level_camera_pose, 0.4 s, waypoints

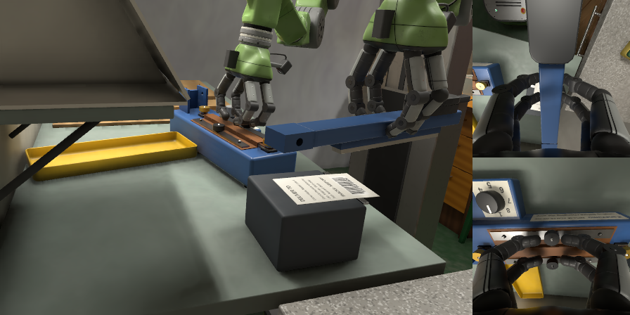R 15 217 770, -14 99 -9, 52 0 -86, 27, tips 18 -22 130, 18 22 131, -18 21 130, -18 -22 130. L 203 132 518, 0 100 0, 52 0 -86, 29, tips 19 22 146, 18 -23 146, -18 -23 146, -18 22 146. Base. Camera 292, 2 35 94, 100 -5 0
R504554443486599491552500414027t500500500i500500500m500500500r500500500 L551533379500600500552500414029t500500500i500500500m500500500r500500500 B500500500

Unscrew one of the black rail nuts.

R504554447484598508457500410028t500499501m500499500 L551533379500600500552500414014t500468484i500547470m500545472r500455472
